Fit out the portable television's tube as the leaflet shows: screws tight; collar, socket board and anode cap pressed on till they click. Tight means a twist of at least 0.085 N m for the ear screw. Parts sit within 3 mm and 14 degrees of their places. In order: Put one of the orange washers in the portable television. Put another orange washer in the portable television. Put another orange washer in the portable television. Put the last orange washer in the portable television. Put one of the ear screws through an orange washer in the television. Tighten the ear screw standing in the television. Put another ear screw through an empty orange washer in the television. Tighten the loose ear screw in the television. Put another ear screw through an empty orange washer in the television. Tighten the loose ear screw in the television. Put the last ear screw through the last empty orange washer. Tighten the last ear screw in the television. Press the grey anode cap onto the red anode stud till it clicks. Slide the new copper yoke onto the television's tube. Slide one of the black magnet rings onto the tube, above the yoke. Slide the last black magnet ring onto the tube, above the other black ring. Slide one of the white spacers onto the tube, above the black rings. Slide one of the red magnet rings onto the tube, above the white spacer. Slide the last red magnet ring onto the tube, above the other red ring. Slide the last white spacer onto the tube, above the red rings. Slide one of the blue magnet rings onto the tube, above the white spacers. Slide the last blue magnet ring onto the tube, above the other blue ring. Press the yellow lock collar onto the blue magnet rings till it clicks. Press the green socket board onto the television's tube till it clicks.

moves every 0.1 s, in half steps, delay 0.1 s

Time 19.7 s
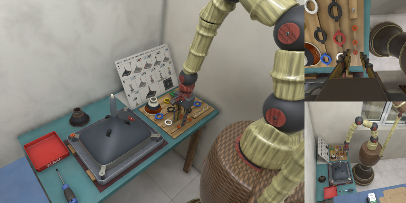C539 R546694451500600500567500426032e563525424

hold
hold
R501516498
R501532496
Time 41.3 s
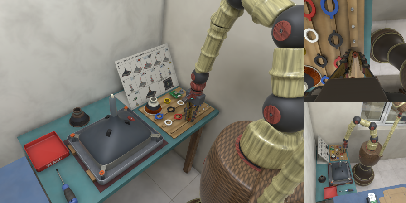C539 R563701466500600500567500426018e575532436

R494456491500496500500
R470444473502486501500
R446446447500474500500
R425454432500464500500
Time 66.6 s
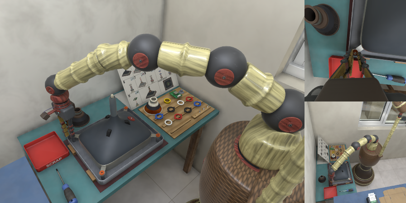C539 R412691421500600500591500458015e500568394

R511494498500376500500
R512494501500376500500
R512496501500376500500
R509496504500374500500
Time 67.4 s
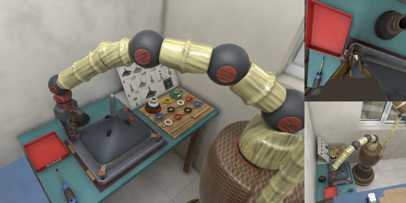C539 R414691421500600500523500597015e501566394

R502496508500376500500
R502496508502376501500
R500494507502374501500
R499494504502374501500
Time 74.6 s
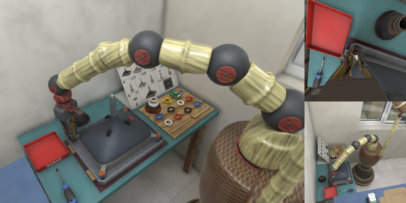C539 R414691421500600500523500597015e501566394

R504496508503376499500
R502494508502374501500
R498496506500374500500
R498496506500376500500
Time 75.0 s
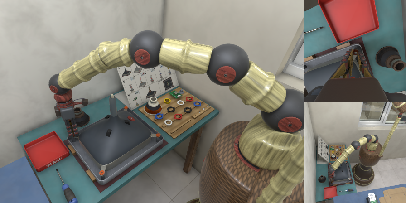C539 R414691423500600500439500579015e501567395

R499496504502376501500
R498496503502376501500
R497496501502376501500
R496496499502376501500
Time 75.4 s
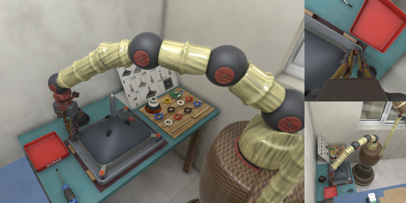C539 R413691423500600500400500503015e501568395

R497496498502374501500
R497496498502374501500
R498496496500384500485
R499496497500424500500
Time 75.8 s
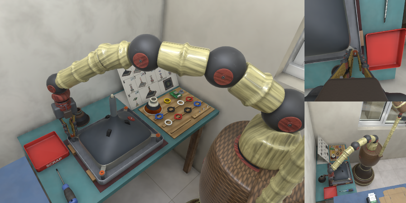C539 R412691423500600500433500426015e500570395

hold
hold
hold
hold
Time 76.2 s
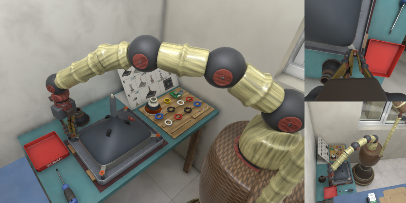C539 R411691423500600500444500417009e500570395

hold
hold
hold
hold
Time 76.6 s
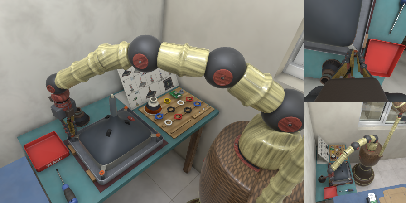C539 R411691423500600500444500417008e500570395

R504496501500548500500
R508496503499598502500
R509496504499624502500
R511496502498624499500
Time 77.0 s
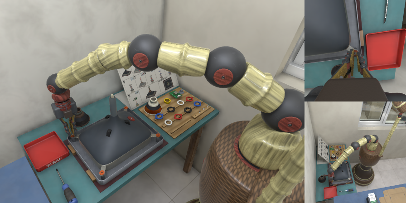C539 R412691423499600500409499459008e501569395

R510496499498624499500
R511496498498624499500
R511496498498626499500
R511496495498626499500
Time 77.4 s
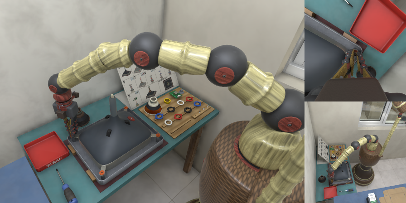C539 R413691423500600500410500544008e501567395

R509496494498624499500
R507496493498624499500
R507496493497624501500
R506496492497624501500
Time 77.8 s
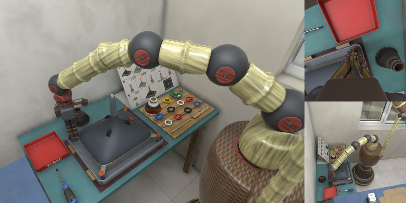C539 R414691422500600501478499597008e501566395

R504496491497624501500
R503496492498626499500
R501496491497626501500
R500496493497624501500
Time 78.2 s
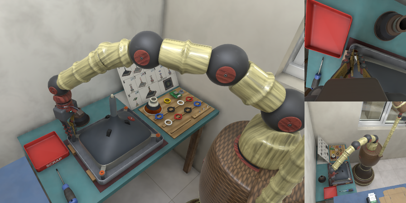C539 R414691421500600501570500572008e501566394

R499496494497624501500
R497496493497624501500
R498496496497626501500
R497496498497626501500
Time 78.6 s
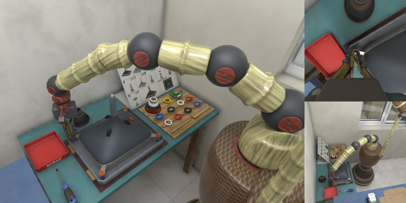C539 R413691421500600500600500502008e501568394

R497496498500624500500
R497496501500624500500
R499496502499624502500
R499496504499626502500
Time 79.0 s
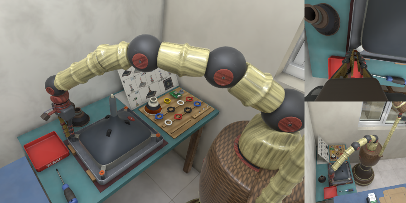C539 R411691421500600500565500424008e500569394

R499496504499626502500
R502496504498616499510
R502496501499574502507
R503496499500530500500
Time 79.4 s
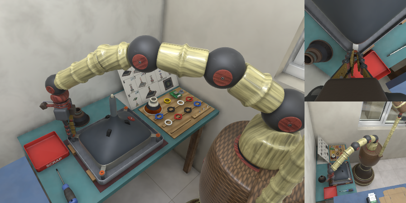C539 R411691422500600500496500400008e500570395

R503496499500506500500
hold
hold
R503498499500490500500
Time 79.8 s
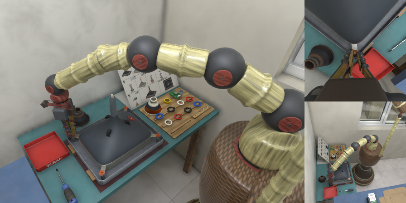C539 R411691422500600500493500400014e500570395

R504496498500450500500
R503496495502406501500
R504496493501380503500
R507496493500376500500
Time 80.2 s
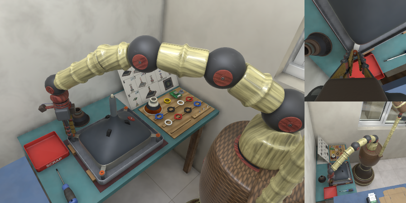C539 R411691421500600500556500417015e500569394

R509496494500376500500
R508496496500374500500
R508496498500374500500
R510496499502376501500
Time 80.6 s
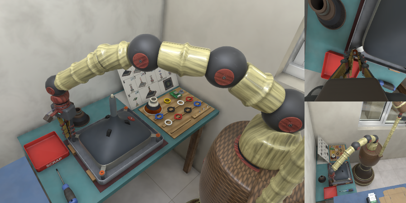C539 R412691420500600500598500480015e500568394

R509496501502376501500
R511496502500376500500
R509496504500374500500
R508496506500374500500
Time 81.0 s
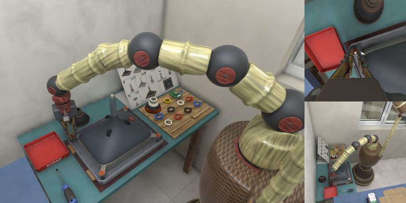C539 R414691421500600500578500563015e501567394

R508496506500376500500
R506496506502376501500
R503496507502376501500
R503496507502374501500
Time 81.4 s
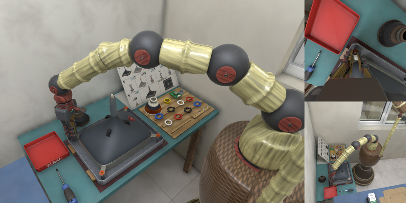C539 R414691422500600500501500600015e501566395

R500496507500374500500
R500496507500376500500
R498496506502376501500
R499496504502376501500
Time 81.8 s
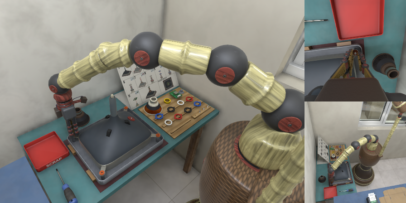C539 R414691423500600500423500564015e501567395

R499496502502374501500
R497496501502374501500
R496496499502376501500
R497496498500376500500
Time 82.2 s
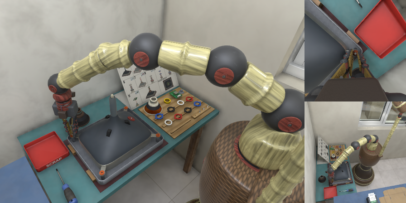C539 R412691423500600500402500481015e501569395

R497496498500376500500
R497498498502384501485
R499498497502424501500
hold
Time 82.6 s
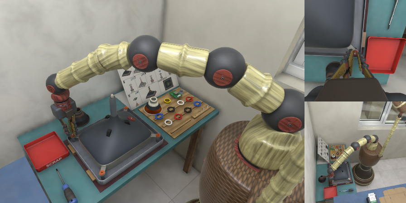C539 R411691423500600500442500419015e500570395

hold
R503496499499500502500
R503496499
hold
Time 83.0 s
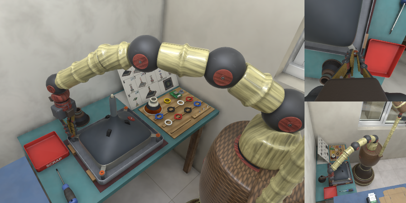C539 R411691423500600500444500417008e500570395

R503496499500500500500
hold
hold
R504496501500548500500
R508496503500598500500
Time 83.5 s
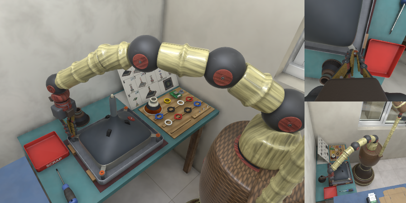C539 R411691423500600500442500418008e500570395

R509496504499622502500
R511496502499622502500
R510496499498622499500
R510496500498622499500
